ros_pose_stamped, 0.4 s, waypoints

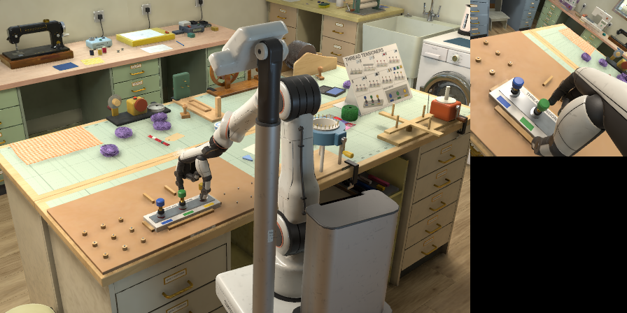R 540 116 108, -6 11 -99, 88 48 0, 49, tips 21 19 177, 20 118 178, 9 62 105, -14 57 94, -30 55 84. Base. Camera -973 645 1042, 81 -37 -45, -41 -91 0
pose: {position: {x: 0.5395, y: 0.1163, z: 0.1080}, orientation: {x: -0.510, y: -0.858, z: -0.033, w: 0.054}}
gripper: {position: 0.0493}
thumb: {thumb_x: 0.0210, thumb_y: 0.0194, thumb_z: 0.1769}
index: {index_x: 0.0200, index_y: 0.1183, index_z: 0.1783}
middle: {middle_x: 0.0088, middle_y: 0.0617, middle_z: 0.1055}
ring: {ring_x: -0.0140, ring_y: 0.0567, ring_z: 0.0942}
little: {little_x: -0.0304, little_y: 0.0554, little_z: 0.0844}
base: {forward: 0.0000, left: 0.0000, turn_left: 0.000}

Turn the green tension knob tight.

pose: {position: {x: 0.5151, y: 0.1058, z: 0.1074}, orientation: {x: -0.512, y: -0.857, z: -0.032, w: 0.054}}
gripper: {position: 0.0462}
thumb: {thumb_x: 0.0219, thumb_y: 0.0202, thumb_z: 0.1767}
index: {index_x: 0.0212, index_y: 0.1120, index_z: 0.1776}
middle: {middle_x: 0.0088, middle_y: 0.0620, middle_z: 0.1056}
ring: {ring_x: -0.0141, ring_y: 0.0572, ring_z: 0.0938}
little: {little_x: -0.0298, little_y: 0.0550, little_z: 0.0840}
base: {forward: -0.0003, left: 0.0001, turn_left: 0.000}
